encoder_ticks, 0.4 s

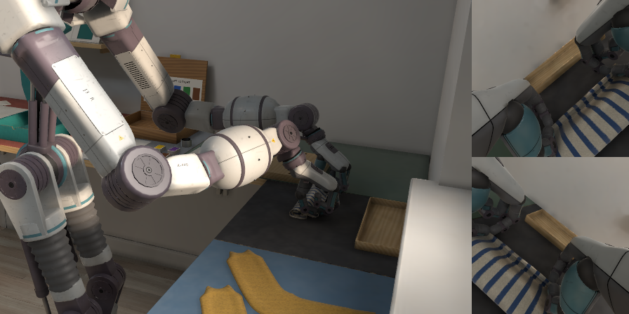R joints 43 11 -60 84 5 -75 61, 681 101 10, 0 1 -100, 100 -3 0, 0, tips 22 48 132, 28 65 135, 9 55 80. L joints 26 25 -15 85 35 -62 -12, 718 270 9, 0 1 -100, -93 38 0, 0, tips 24 -48 133, 29 -65 135, 9 -55 80. Torso joints 569. Base. Camera 648 -1210 622, -14 93 -33, 99 16 3
2538,2175,1363,3003,2101,1200,2744,0,22,48,132,28,65,135,9,55,80,2348,2333,1873,3015,2449,1344,1915,0,24,-48,133,29,-65,135,9,-55,80,569,0,0,2048

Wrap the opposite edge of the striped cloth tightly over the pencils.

2541,2175,1366,3004,2105,1199,2740,16,24,32,134,26,84,135,9,54,93,2353,2334,1873,3016,2451,1339,1915,15,24,-34,133,26,-84,135,9,-54,92,569,0,0,2048
